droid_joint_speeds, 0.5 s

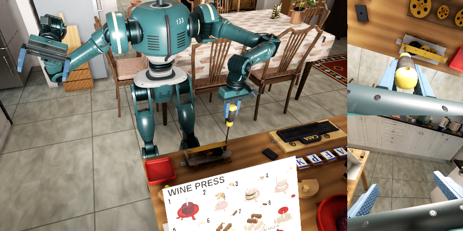R joints -1 60 50 132 -121 87 -5, 402 -468 474, 90 -17 -41, 3 -90 43, 110. L joints 81 38 -79 96 82 -95 -118, 488 160 238, 2 -1 -100, 9 -100 1, 32. Torso joints 439. Base. Camera 1154 -261 816, -76 21 -61, 28 96 -1

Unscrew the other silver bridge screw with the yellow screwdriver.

[0.00, 0.00, 0.00, 0.00, 0.00, 0.00, 0.00, 0.00, -0.03, -0.03, 0.05, -0.02, -0.04, -0.06, 1.92, 1.00, -0.001, 0.000, 0.000, 0.000]
